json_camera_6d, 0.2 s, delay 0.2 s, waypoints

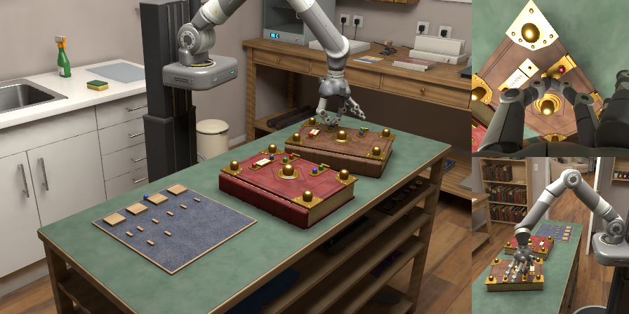R 369 -139 1856, 0 91 42, 94 -14 31, 0, tips 0 -10 175, 30 121 160, 0 7 178, -30 121 160. Base. Camera 1616, 0 -91 -42
{"arm": {"position": [0.369, -0.139, 1.856], "rotation": [-0.342, -0.394, 0.853, 0.940, -0.142, 0.311], "gripper": 0.000, "thumb": [0.000, -0.010, 0.175], "index": [0.030, 0.121, 0.160], "middle": [0.000, 0.007, 0.178], "ring": [-0.030, 0.121, 0.160]}, "base": [0.000, 0.000, 0.000]}

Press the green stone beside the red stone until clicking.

{"arm": {"position": [0.368, -0.127, 1.861], "rotation": [-0.342, -0.394, 0.853, 0.940, -0.142, 0.311], "gripper": 0.000, "thumb": [0.000, 0.021, 0.156], "index": [0.030, 0.108, 0.169], "middle": [0.000, -0.040, 0.144], "ring": [-0.030, 0.109, 0.170]}, "base": [0.000, 0.000, 0.000]}
